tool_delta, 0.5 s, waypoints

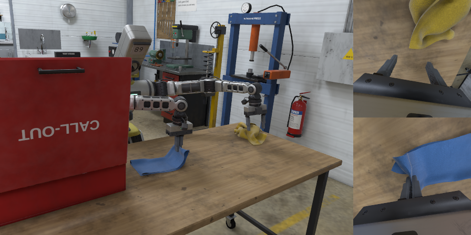R 35 504 1208, 1 100 1, -89 2 -45, 3. L 452 467 1465, 14 98 -10, 96 -11 26, 76. Base. Camera 573, 1 28 96, 100 -5 0

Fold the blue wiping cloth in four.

R499560468508500500497 L500500500 B500500500
